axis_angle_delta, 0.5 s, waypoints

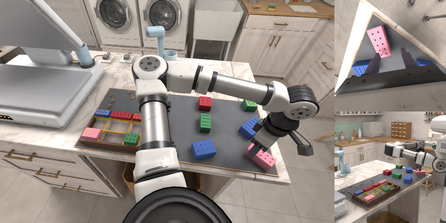R 549 -254 964, -1 0 -100, -73 69 1, 57. Base. Head 9 49. Camera 248 11 1451, 65 10 -75, 15 -99 0

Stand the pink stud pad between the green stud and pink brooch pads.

position: 0.1 -3.4 -1.0; rotation: -0.07 0.01 1.00 2.9
